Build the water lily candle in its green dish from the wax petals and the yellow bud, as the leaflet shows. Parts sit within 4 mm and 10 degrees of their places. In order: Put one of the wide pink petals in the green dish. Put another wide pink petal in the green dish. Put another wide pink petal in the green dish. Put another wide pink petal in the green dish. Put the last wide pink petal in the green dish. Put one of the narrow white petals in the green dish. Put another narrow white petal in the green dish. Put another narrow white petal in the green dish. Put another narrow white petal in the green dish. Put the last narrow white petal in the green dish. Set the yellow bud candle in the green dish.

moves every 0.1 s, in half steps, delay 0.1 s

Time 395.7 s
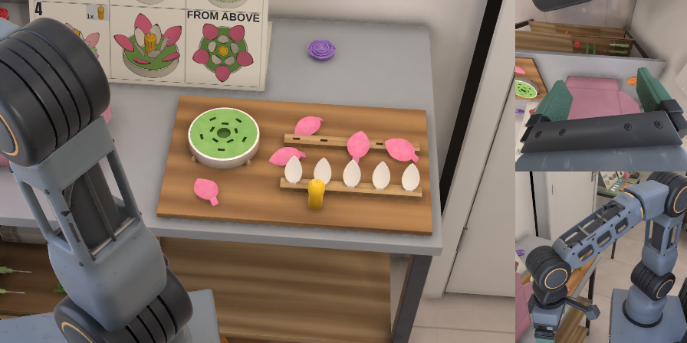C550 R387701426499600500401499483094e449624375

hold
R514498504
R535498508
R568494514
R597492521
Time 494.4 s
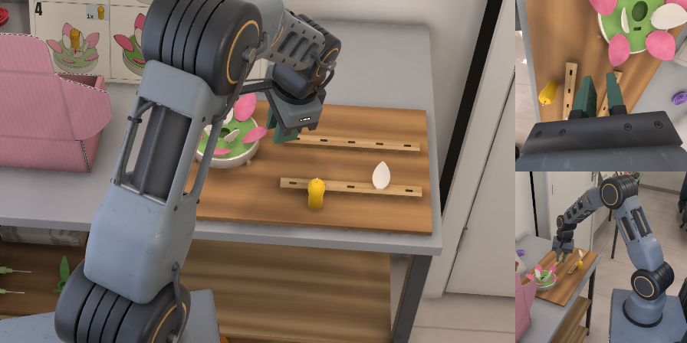C550 R504743472484598511466484593018e484641411

R621498477439540480500
R611500478447534479500
R593504480459524482500
R574508483473516486500
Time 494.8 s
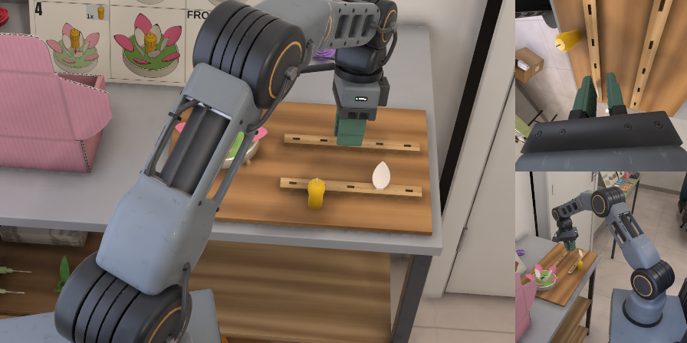C550 R533743467493594467498533594018e495657421

R545516486486508493500
R524520488495502497500
R508514494499500498500
hold
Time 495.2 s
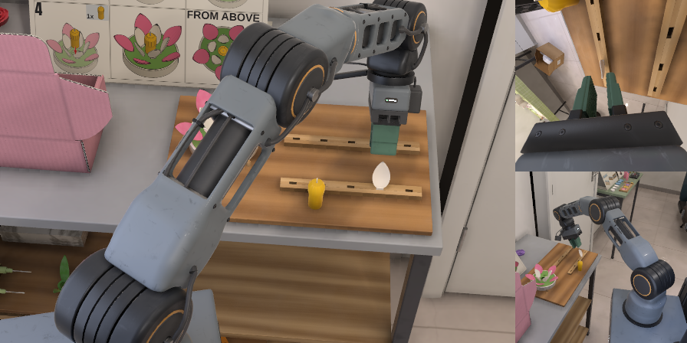C550 R544745464496590456508545589018e501666423

hold
hold
R498516494
R498532488499500498500
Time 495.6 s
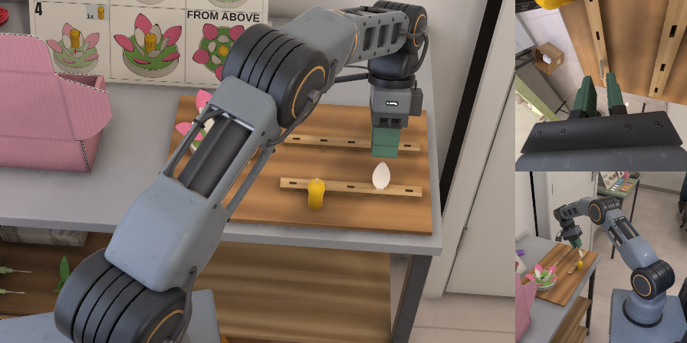C550 R544746464496590456508545589018e501667424

R499536486
R499530486
R498524488
R500520490
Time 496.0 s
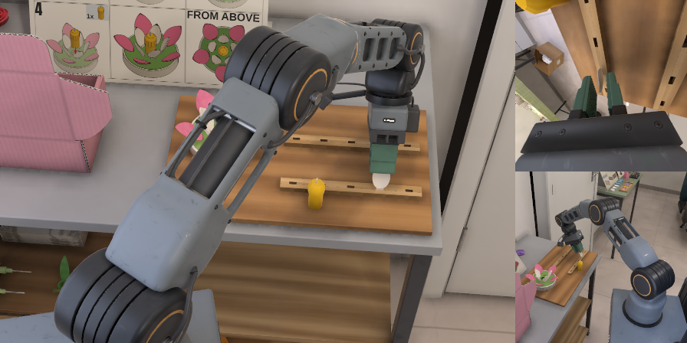C550 R544752461497589455508545589018e502668424

R499510496
hold
hold
R500500500500500500482
hold
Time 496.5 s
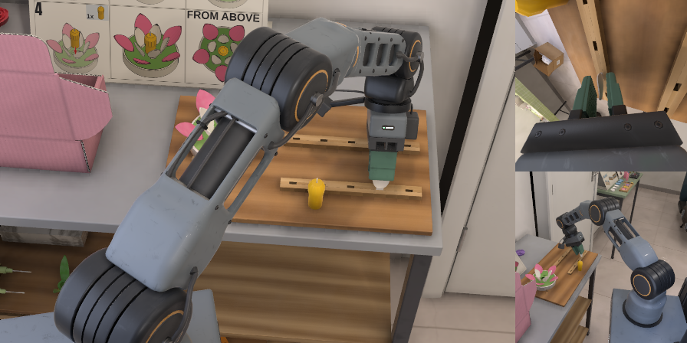C550 R543755460497589455508545589018e502668424

hold
hold
hold
hold
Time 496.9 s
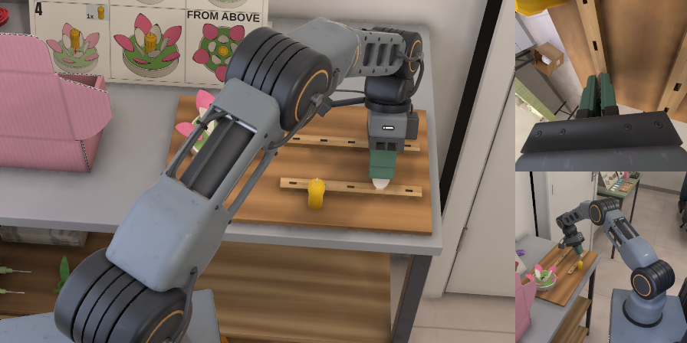C550 R543755460497589455509545589005e502668424

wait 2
R500484500
R494468502500502500500
R473460512503512497500
R448462525506526495500
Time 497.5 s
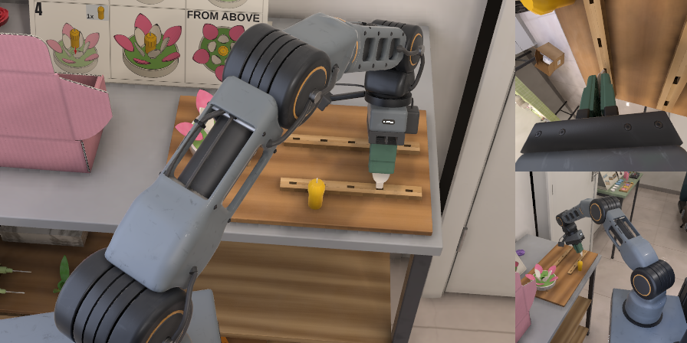C550 R543751460496589455510545589005e501666423

R421460539509548492500
R400458549514568491500
R390462552515580493500
R388464553512582495500
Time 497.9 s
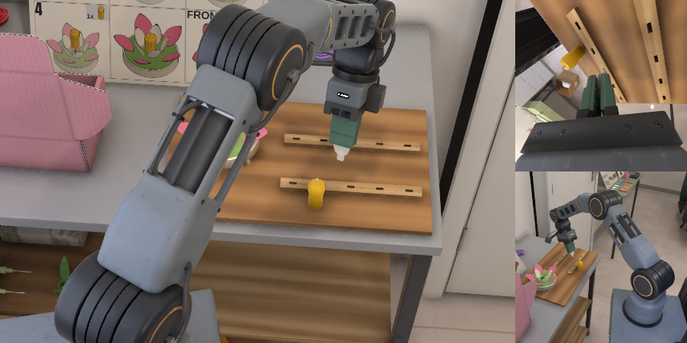C550 R525743468486593466545536581005e494658422

R390470555507584499500
R390476555505584503500
R393488552502576506500
R400500549501566507500
